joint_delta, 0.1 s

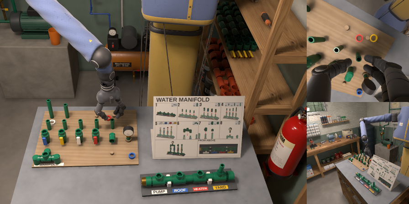R joints 89 49 -122 115 -58 -11 32, 602 -288 924, -2 5 -100, -49 87 5, 33, tips 0 -28 176, 15 27 178, -15 27 178. Torso joints 918. Base. Camera 1747 -44 2092, -73 -3 -68, -8 100 5

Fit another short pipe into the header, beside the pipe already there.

R487496500490509493494495t500503500i500496500m500496500 B500500500
